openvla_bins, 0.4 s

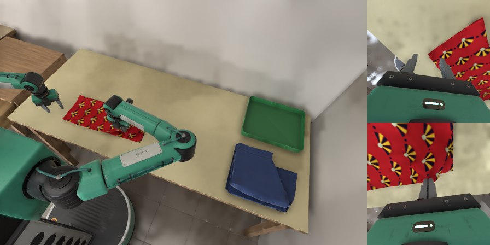R -317 38 1071, -4 55 83, 94 30 -16, 2. L -718 -78 1122, -3 55 84, 91 -34 25, 60. Base. Camera 1006, 4 -55 -84

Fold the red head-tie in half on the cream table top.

129 154 142 128 128 128 3 128 128 128 128 128 128 138 128 128 128
